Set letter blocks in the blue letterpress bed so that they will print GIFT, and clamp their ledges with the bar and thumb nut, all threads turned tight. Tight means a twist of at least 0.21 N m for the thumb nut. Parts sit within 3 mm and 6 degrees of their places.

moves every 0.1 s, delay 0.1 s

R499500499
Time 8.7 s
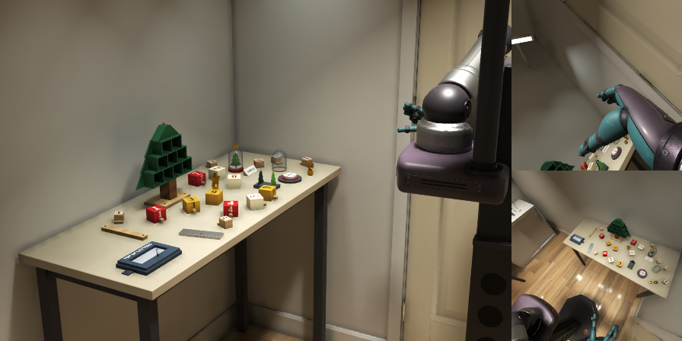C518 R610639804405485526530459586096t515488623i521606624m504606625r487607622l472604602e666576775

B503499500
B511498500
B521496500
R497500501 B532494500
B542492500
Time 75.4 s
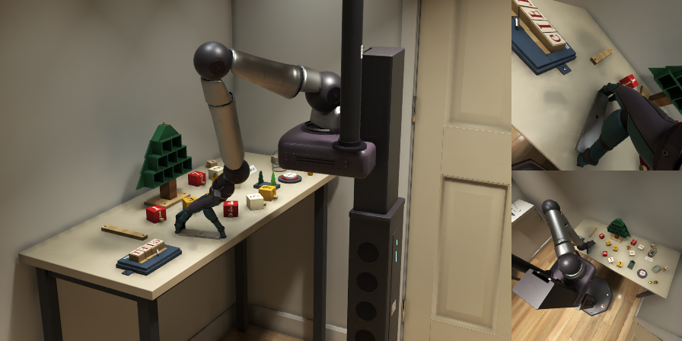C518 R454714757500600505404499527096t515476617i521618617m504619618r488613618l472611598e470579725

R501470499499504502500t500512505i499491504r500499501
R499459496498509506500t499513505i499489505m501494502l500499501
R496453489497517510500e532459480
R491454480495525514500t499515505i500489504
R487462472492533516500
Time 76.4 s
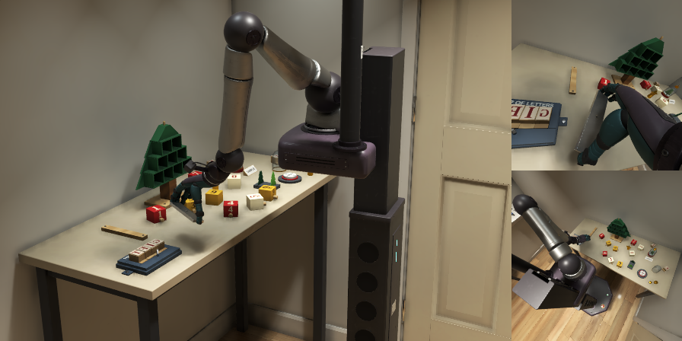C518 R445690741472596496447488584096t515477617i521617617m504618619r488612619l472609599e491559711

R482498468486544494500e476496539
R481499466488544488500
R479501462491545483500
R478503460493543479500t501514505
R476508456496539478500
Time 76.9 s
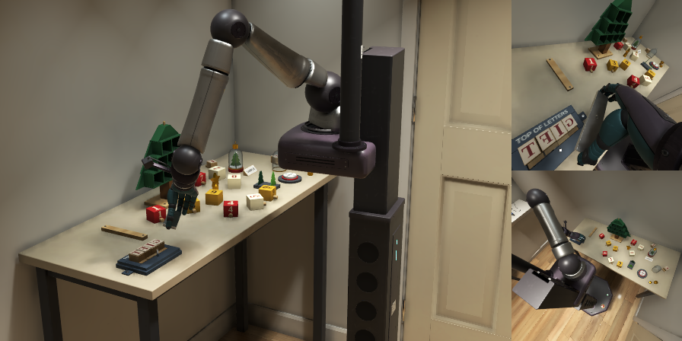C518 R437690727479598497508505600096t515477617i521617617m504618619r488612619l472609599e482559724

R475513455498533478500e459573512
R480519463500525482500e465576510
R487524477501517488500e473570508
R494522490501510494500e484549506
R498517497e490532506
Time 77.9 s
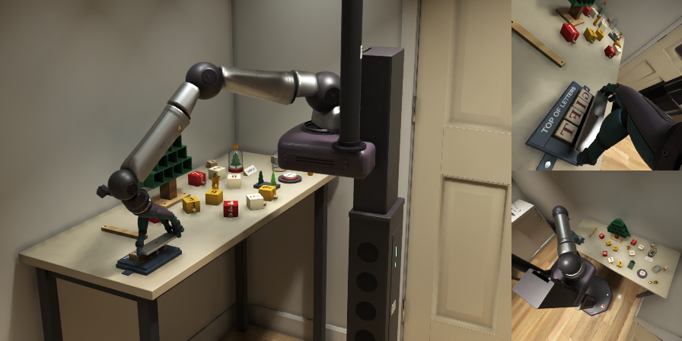C518 R429701711506600500549497587096t516477617i521617617m504618619r488612619l472609599e464593731

hold
R501499500500500501500
R501500500
R502501500499500501500
R502503500499500501500t499514504i499487505
R502504500
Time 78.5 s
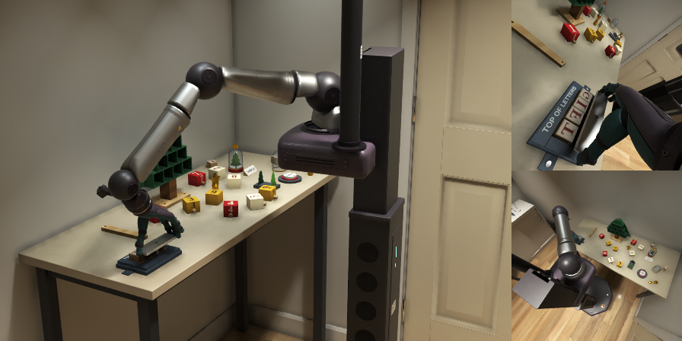C518 R429701710505600499549498587096t516477617i521617617m504618619r488612619l472609599e464593731

R501505500
R501506500t499512504i499485505
R501507500
R501507501
R501507501
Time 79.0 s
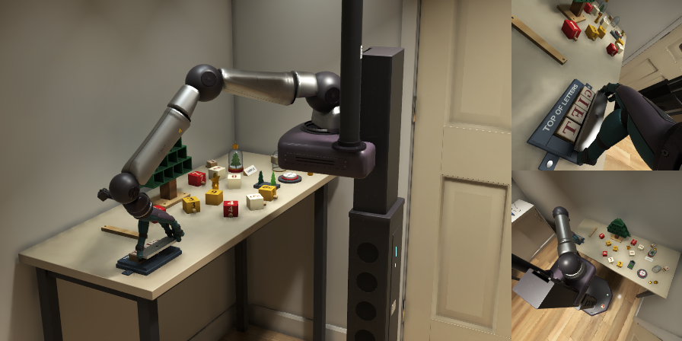C518 R429704710505600499549499587096t516478617i521617617m504618619r488612619l472609599e464595731

R501506501
R501506500
R501506500
R501506500
R502506501
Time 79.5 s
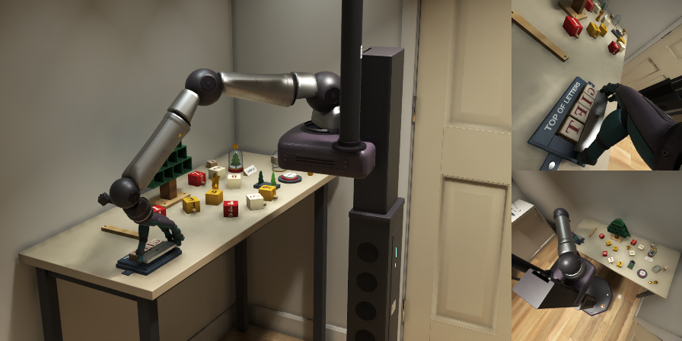C518 R429707710505600499549499587096t516478617i521617617m504618619r488612619l472609599e464598731

R502506501t498511504i499484506
hold
hold
R501500500
hold
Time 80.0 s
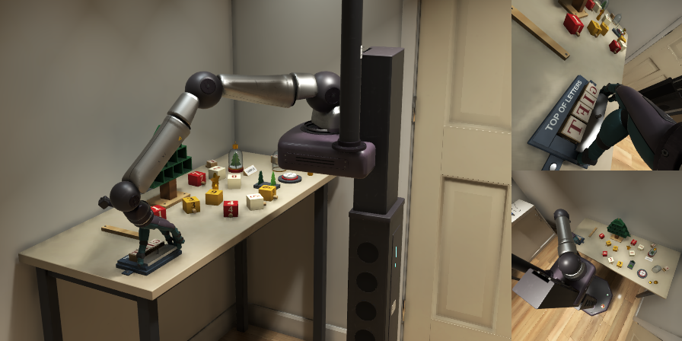C518 R429709710505600499549498587096t515477617i521617617m504618619r488612619l472609599e464600730

hold
Rt499510503i499489504m500496501
Rt500503501i500496501m500499500
Rt500499499i500501499m500501499r500501499l500501499
Rt501496498i500502498m500503498r500504498l500503497
Rt500494497i500504497m500504497r500506496l500505496
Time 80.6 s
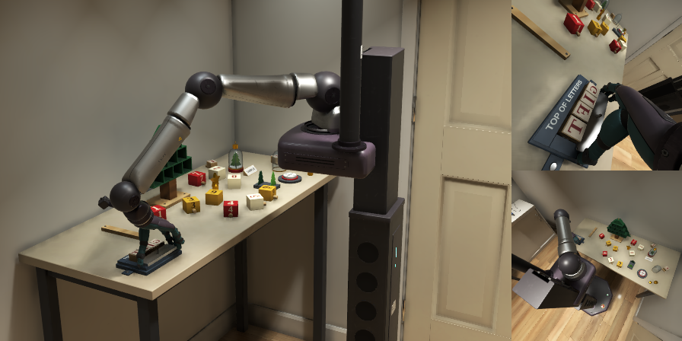C518 R429709710505600499549499587096t515476617i521619616m504620618r488613619l472609599e464600730

Rt500493495i500505496m500505496r500511492l499513489
Ri500503497m500503497r500508494l499511490
Rt500499498i500501499m500501499r500506496l499507493
Rt500501500
R501493501i500500501m500499500
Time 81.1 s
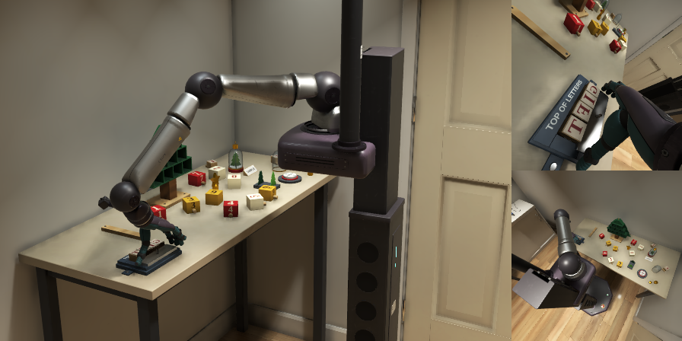C518 R429709710505600499549499587096t515469612i521623612m504624614r488624611l472618591e464600730

R501486501r500500499
R502478501l499502498
R502474500
R502477500
R501483501
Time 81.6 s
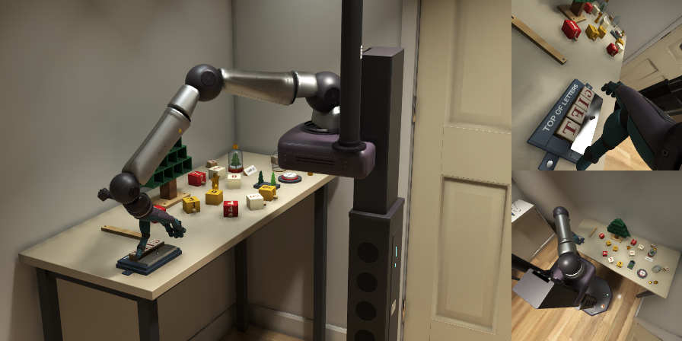C518 R429702710505600499549499587096t515470612i521623613m504623614r487624610l471618592e464595732

R501490501l500502498
hold
hold
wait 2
Rt500502502i500497502m500499501r500498501
Rt500507505i501492506m501495504r499480506l500493506
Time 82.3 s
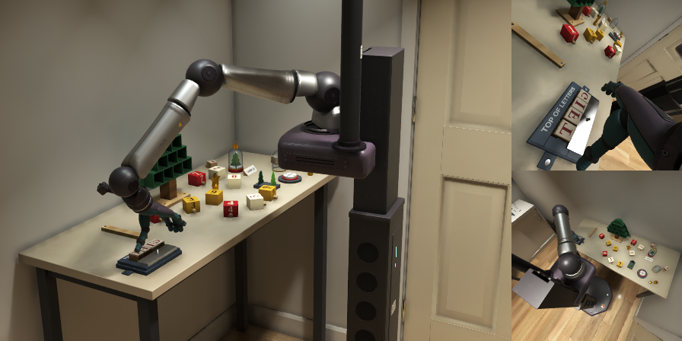C518 R429699710505600499549499587096t515470612i521623613m504623614r487624610l471620590e464592732

Rt501512508i502487509m501489508r500436497l503462517
Rt501514509i502486509m502486510r502424471l506429501
Rt499512506i502489506m501488507r503442454l507429469
Rt500507503i501494503l506458455
Rt499503501r501495480l502489468
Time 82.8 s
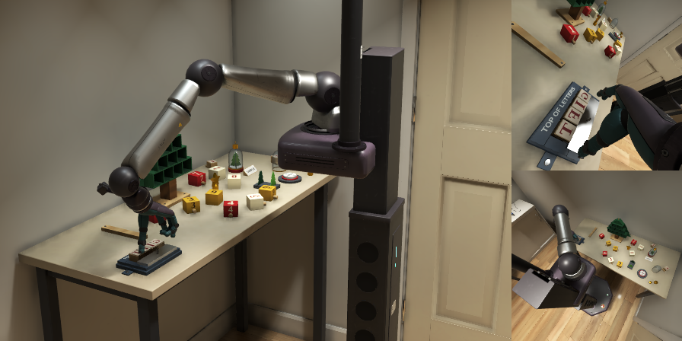C518 R429699710505600499549499587096t515486622i524607624m506608625r489542579l478542582e464592732

Rl501499491
R502498501t500510501i500495501m500493500r500500496l500500496
R505494506500499500500t500516501i500488501m500487500r500500498
R509488513500498501500t500515501i500487501m500487501e503480506
R519484530500497501500t500512500i500489500m500487500e505464517
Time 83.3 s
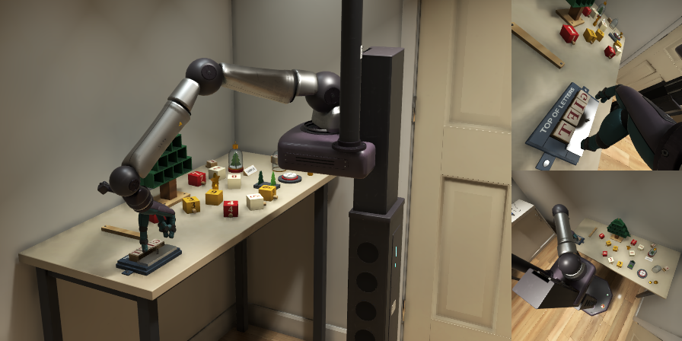C518 R429698711505600499549499587082t515500624i524597626m506597625r490540566l478539560e464591733

R529483546500495502500t500514500i500489500m500488500
R537485559499494502500t500507500i500489500m501488500
R542488566499492503500t500506500i500489500m501489500
R544491569500491503500t500504500i500496500m500495500
R545492570501490503500t500503500i500496500m500497500e518458529
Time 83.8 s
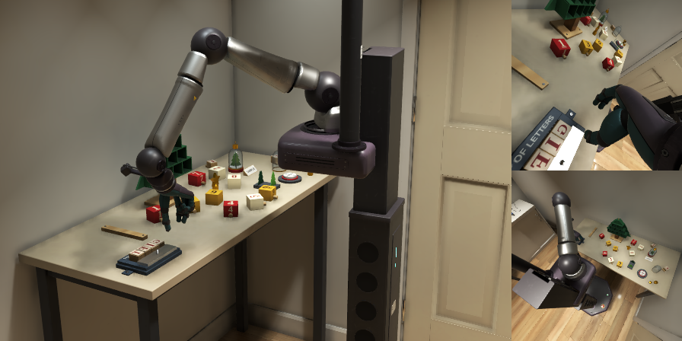C518 R441693732501600498541501591052t515513624i524580626m507579625r490540566l478539560e467573744

R545494570501488503500t500499500i500499500e520462523
R545495570502486503500t500505499i500495499m500495499r500500499l501501499
R546496571502485503500t500504500i500498500m500498500
R546496570503483503500t501511499i500495499m500495499r500500498l500501498
R545497570504482503500t500499500i500501500m500502500r500500501l500500501
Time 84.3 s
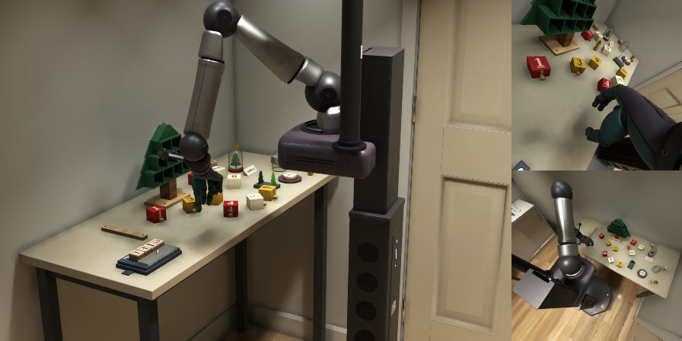C518 R458691762496600500523501597042t515519624i524576625m506576625r490540565l479540559e475557755

R545498569504480503500r500500501
R544498567505480502500m500503501
R543498564505479501500
R541498563505478500500
R541499564505477499500
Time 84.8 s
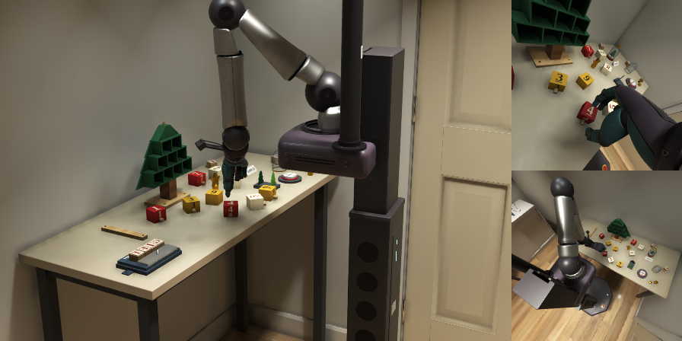C518 R476690791492600505495495600045t515517624i524577625m506577625r490540566l479539560e479552758

R541500565505476498500
R541500565504475498500
R542500565503475497500
R542500566502475497500
R543501567501476496500
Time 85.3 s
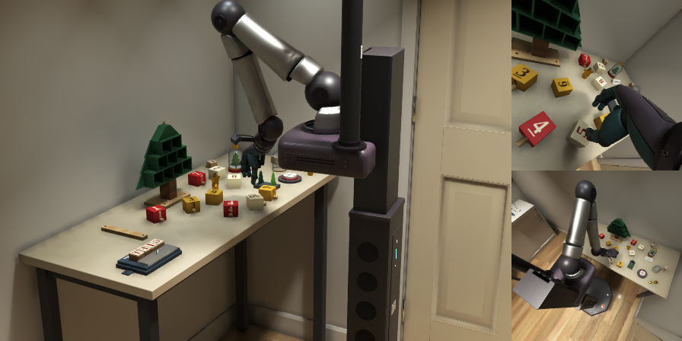C518 R492690819494599508461490592045t515517624i524577625m506577625r490540566l479539560e478558784

R543501568500477496500
R544501568500478496500
R544501569499478496500
R544501569499480496500
R545501569498482497500e543510540
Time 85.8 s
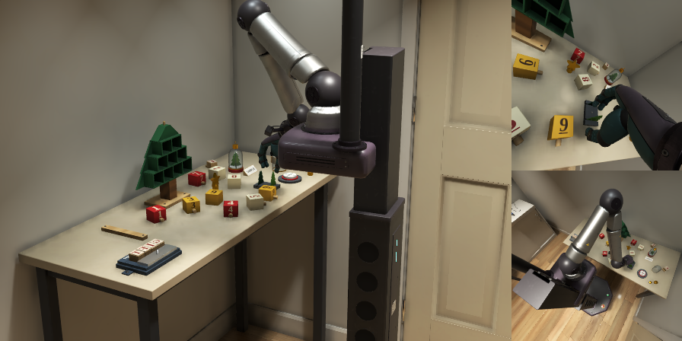C518 R509690849497600507433493574045t515517624i524577625m506577625r490540566l479539560e495561813

R545501569498484497500e538516536
R545502569497486498500e535522535
R544503569498487498500e534528534
R544505569498489499500e534534533
R544506568498490499500
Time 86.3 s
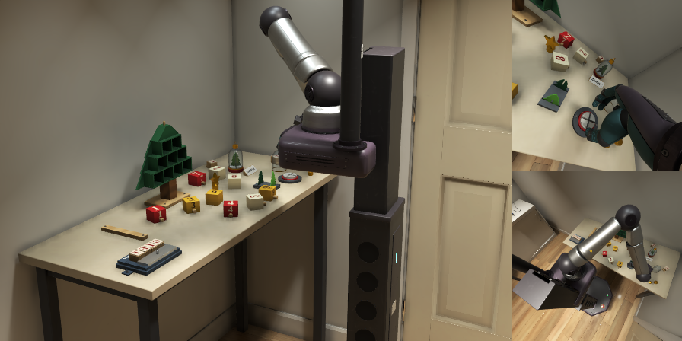C518 R527692879499600503419498558045t515517624i524577625m506577625r490540566l479539560e512568829

R542508567498492500500
R537511559499493500500
R530515547499495500500
R520514531500497500500
R510511516
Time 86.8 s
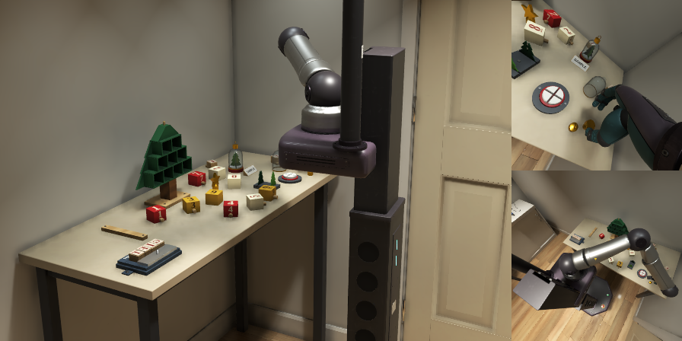C518 R542697904500600499413500549045t515517624i524577625m506577625r490540566l479539560e526585841

R504507505
hold
hold
R500499499
R500499499
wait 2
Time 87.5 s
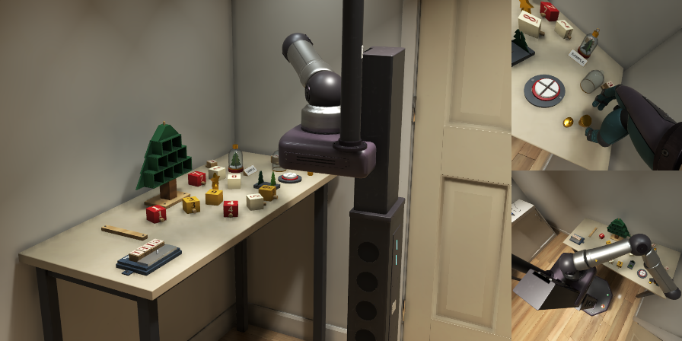C518 R543699907500600500413500549045t515517624i524577625m506577625r490540566l479539560e529590843

hold
R500499498
R500499497
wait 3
R500502499
R500506498
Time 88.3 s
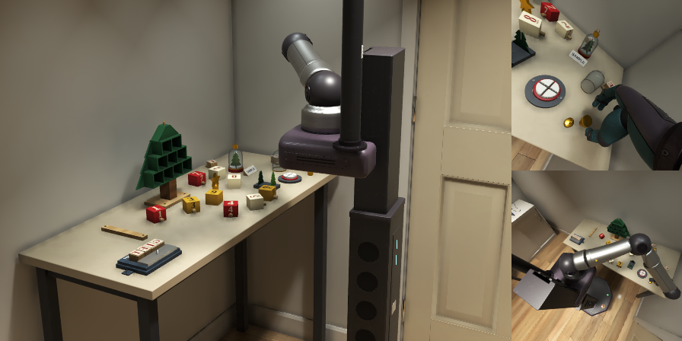C518 R543699906500600500413500549045t515517624i524577625m506577625r490540566l479539560e529590843

R501512498
R501516498
R501518498
R501517498
R500512498
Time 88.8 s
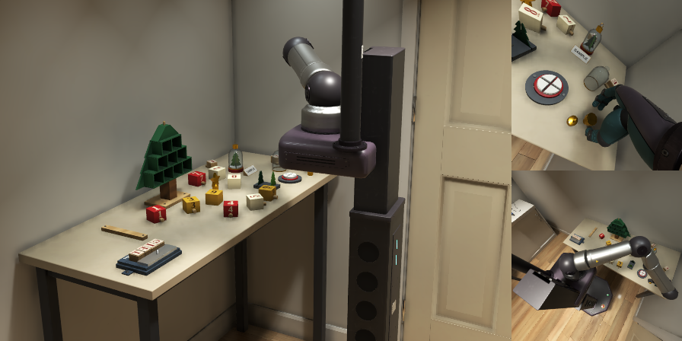C518 R543705906500600500413500549045t515517624i524577625m506577625r490540566l479539560e530594844

R500507499
hold
hold
hold
hold
Rt500512501i500489501m500488500
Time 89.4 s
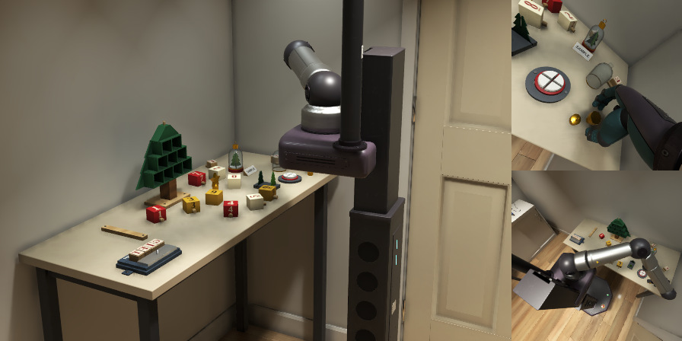C518 R543708906500600500413500549045t515517624i524577625m506577625r490540566l479539560e530596844

hold
Rt500512500i500488500m500487500
Rt500504499i500496499m500497499l500500499
Rt501507497i499497498m500497498r500500498l500500498
Rt501512496i499496498m499495497r500500497l501500497
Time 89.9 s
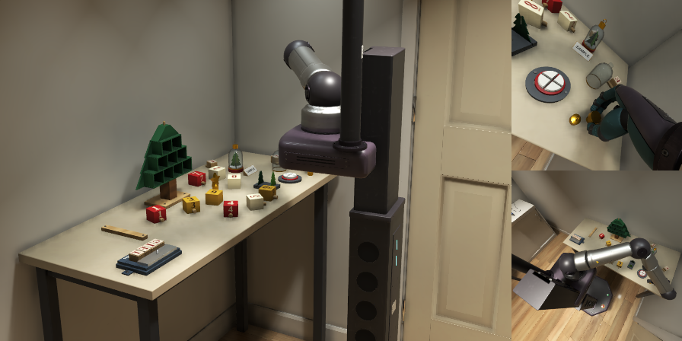C518 R543708906500600500413500549023t515527625i524565625m507566626r490540566l478539560e530596844

R500496499t501514496i499494498m499493497
R500489499t500508498i500496499m500495498r500500497l501501497
R500478498r500500497
R498466497501498500500l500500498
R492456491502496500500r500500497l500500498
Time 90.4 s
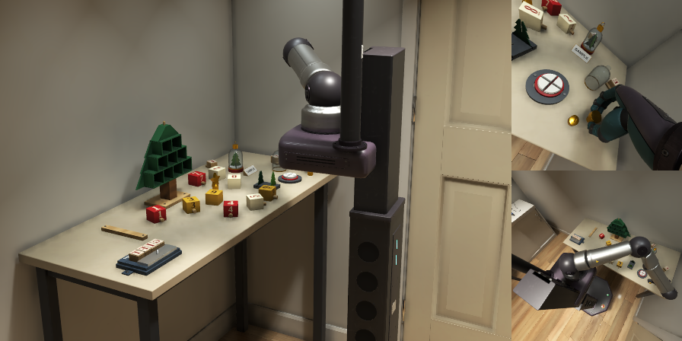C518 R543704906500600500413500549021t515529624i524565625m506566625r490540561l479540555e530594844

R483451482502495500500t500510498i499495499m500494498l500500498
R472453471502493500500t500511497r500501497l500501498
R461459460503491500500t501513497i499494499m499493498l500501498
R452468452503489500500r500501498l500501498
R447476447503488500500t501514496i499493498m499492497r500501498
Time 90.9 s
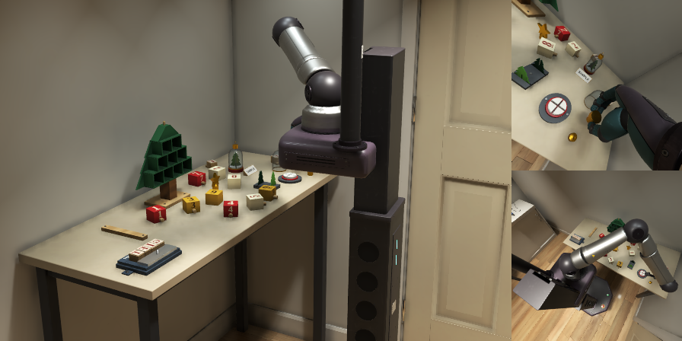C518 R533686896500600504409498540021t515529624i524564625m506566625r490541558l478541552e521577837

R444483444504486501500l500501499
R443488443504484501500
R443492442504482501500r499502499
R443495442505480501500
R444498441505478502500
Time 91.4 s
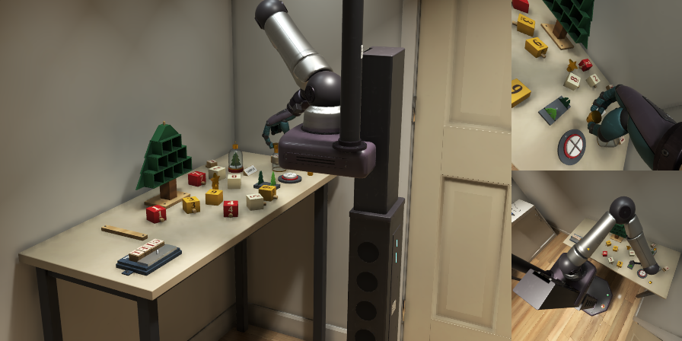C518 R510680873497600510402496519020t515529624i524564625m506565625r490543556l478542551e508562823

R445499441505476502500
R447499440505475502500
R449499440505473502500
R451499439504471501500
R454500438504470501500
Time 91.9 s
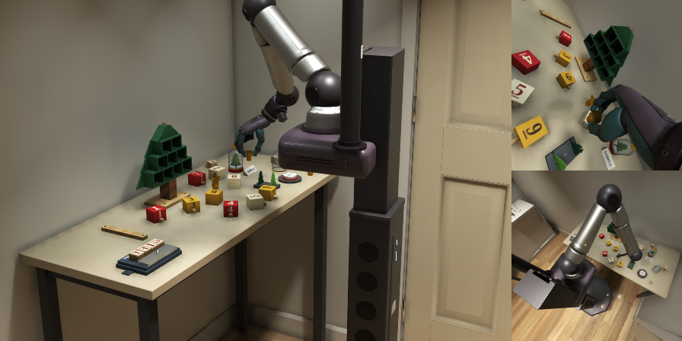C518 R487679848490598515402493483020t515529624i524564625m506565625r489543556l478542551e500555811

R456500436503469501500
R458500435503469500500
R460499435502468499500
R461499434501468499500
R464499433500468498500
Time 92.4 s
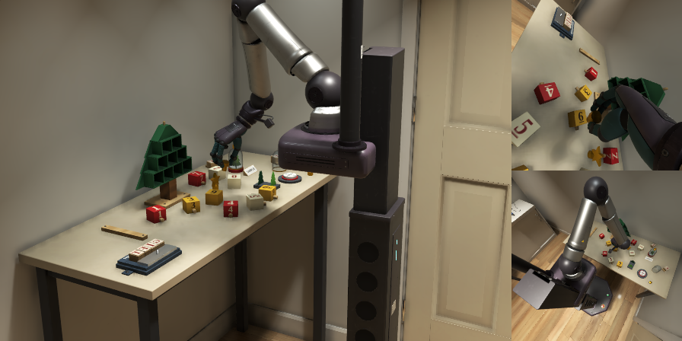C518 R469680821484598514419495442020t515529624i524564625m506565625r489543556l478542551e492551798

R465499432500468497500
R467499430499469496500e482498460
R469499429499470496500e482499458
R470499428499472495500e484501458
R472499427499473495500
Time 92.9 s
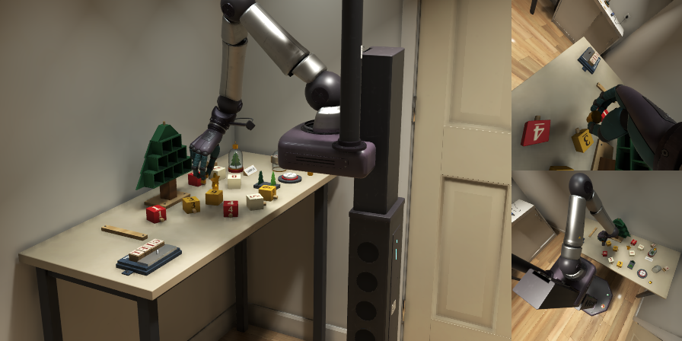C518 R454680792484599506453498412020t515529624i524564625m506565625r489543556l478542551e485549782

R474499426499474495500
R476499425499476495500
R477500424499478495500
R477501424499480495500
R477502423499482495500
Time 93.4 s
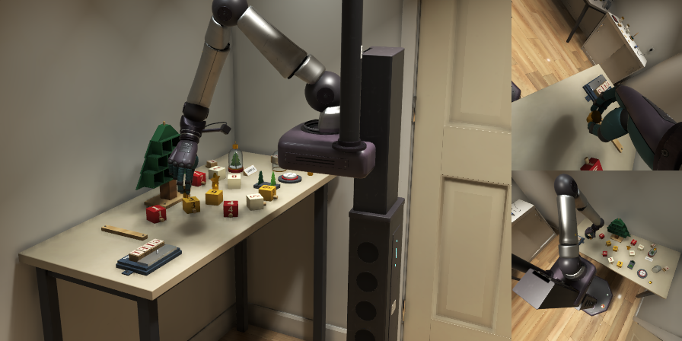C518 R444680760491600501486500401020t515529624i524564625m506565625r489543556l478542551e481550764

R477504423500484495500
R478506423500486496500
R478509424500488497500
R479514427500489497500
R481522432500491497500
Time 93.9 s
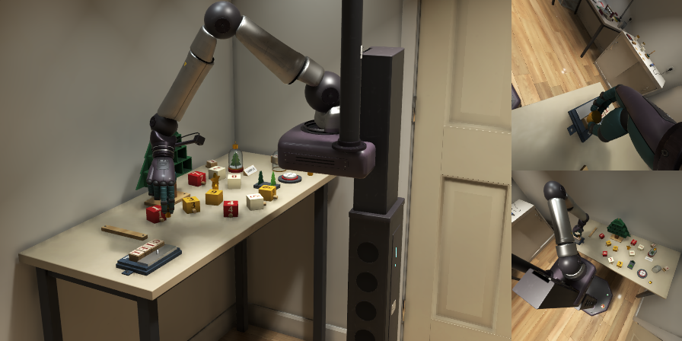C518 R435683728498600500508500400020t515529624i524564625m506565625r489543556l478542551e477556746

R485527446500493498500
R491529465500495499500
R496525483
R499518494
R500510499
